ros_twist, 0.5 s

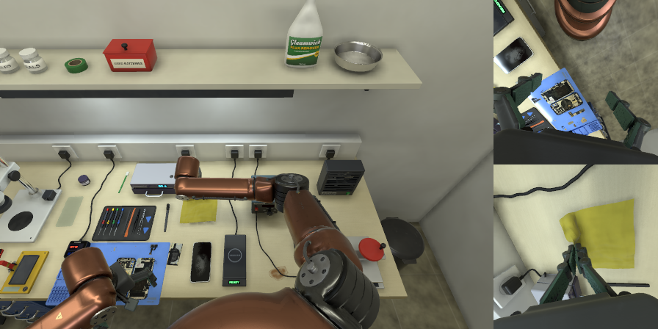R 662 -365 44, 20 -18 -96, -73 63 -27, 2. L 427 44 173, 0 0 -100, 0 100 0, 138. Camera 66 -55 990, 46 -46 -76, -71 -70 0

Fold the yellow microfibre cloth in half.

right_twist: {linear: {x: -0.047, y: 0.041, z: 0.013}, angular: {x: -0.32, y: -0.39, z: 0.00}}
right_gripper: {position: 0.000}
left_twist: {linear: {x: 0.000, y: 0.000, z: 0.000}, angular: {x: 0.00, y: 0.00, z: 0.00}}
left_gripper: {position: 0.138}
